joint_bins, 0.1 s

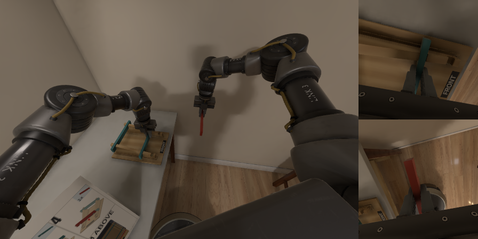R joints 108 28 -127 82 -64 19 -12, 600 -301 142, 0 0 -100, -42 -91 0, 11. L joints 93 -7 -125 57 -61 22 -45, 608 33 52, 0 0 -100, -41 -91 0, 11. Torso joints 717. Base. Camera 128 -23 635, 68 -19 -71, -28 -96 0

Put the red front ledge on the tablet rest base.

128 128 128 128 128 128 128 0 128 129 128 129 128 127 129 0 128 128 128 128
